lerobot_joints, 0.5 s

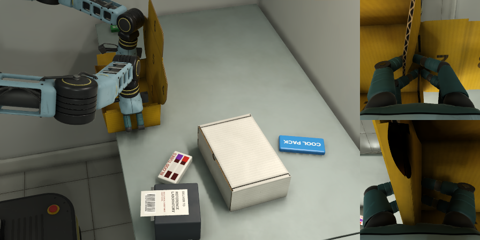R joints 82 17 -108 81 -96 70 157, 473 -50 3, 0 -4 -100, 0 100 -4, 7, tips 19 -14 109, 19 9 105, -19 9 106, -19 -14 109. L joints 62 35 -76 80 76 -92 -50, 475 184 15, -20 1 -98, 5 100 -1, 0, tips 18 -8 122, 19 -20 130, -19 -7 124, -19 7 124. Torso joints 677. Base. Camera 386 -1104 1003, 16 72 -68, 97 -23 -1
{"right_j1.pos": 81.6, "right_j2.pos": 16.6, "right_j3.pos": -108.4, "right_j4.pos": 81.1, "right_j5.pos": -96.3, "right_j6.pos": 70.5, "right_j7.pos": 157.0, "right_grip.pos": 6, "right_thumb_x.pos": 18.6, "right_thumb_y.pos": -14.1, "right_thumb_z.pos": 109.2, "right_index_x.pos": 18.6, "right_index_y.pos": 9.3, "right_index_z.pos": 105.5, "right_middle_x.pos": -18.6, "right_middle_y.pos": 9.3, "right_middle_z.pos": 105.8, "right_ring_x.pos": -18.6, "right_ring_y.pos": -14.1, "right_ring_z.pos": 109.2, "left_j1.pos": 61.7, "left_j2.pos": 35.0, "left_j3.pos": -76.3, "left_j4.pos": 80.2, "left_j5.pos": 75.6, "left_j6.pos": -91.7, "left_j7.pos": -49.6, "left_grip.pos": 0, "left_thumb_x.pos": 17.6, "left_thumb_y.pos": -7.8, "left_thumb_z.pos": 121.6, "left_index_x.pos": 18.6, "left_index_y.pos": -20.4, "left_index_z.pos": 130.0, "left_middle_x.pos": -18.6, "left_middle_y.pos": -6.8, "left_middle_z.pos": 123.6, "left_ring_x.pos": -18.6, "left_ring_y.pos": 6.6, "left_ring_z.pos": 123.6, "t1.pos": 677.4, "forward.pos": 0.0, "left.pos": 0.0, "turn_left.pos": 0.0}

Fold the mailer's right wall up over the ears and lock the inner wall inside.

{"right_j1.pos": 79.5, "right_j2.pos": 17.8, "right_j3.pos": -108.3, "right_j4.pos": 79.9, "right_j5.pos": -96.4, "right_j6.pos": 67.4, "right_j7.pos": 154.8, "right_grip.pos": 0, "right_thumb_x.pos": 18.6, "right_thumb_y.pos": -10.2, "right_thumb_z.pos": 106.7, "right_index_x.pos": 18.6, "right_index_y.pos": 8.8, "right_index_z.pos": 105.2, "right_middle_x.pos": -18.6, "right_middle_y.pos": 8.7, "right_middle_z.pos": 105.5, "right_ring_x.pos": -18.6, "right_ring_y.pos": -8.2, "right_ring_z.pos": 105.4, "left_j1.pos": 61.3, "left_j2.pos": 33.6, "left_j3.pos": -76.9, "left_j4.pos": 77.2, "left_j5.pos": 76.0, "left_j6.pos": -92.0, "left_j7.pos": -51.1, "left_grip.pos": 0, "left_thumb_x.pos": 18.1, "left_thumb_y.pos": -22.4, "left_thumb_z.pos": 108.3, "left_index_x.pos": 18.6, "left_index_y.pos": 1.0, "left_index_z.pos": 121.8, "left_middle_x.pos": -18.6, "left_middle_y.pos": 4.7, "left_middle_z.pos": 119.7, "left_ring_x.pos": -18.6, "left_ring_y.pos": -5.2, "left_ring_z.pos": 119.1, "t1.pos": 676.0, "forward.pos": 0.0, "left.pos": -0.1, "turn_left.pos": 0.0}
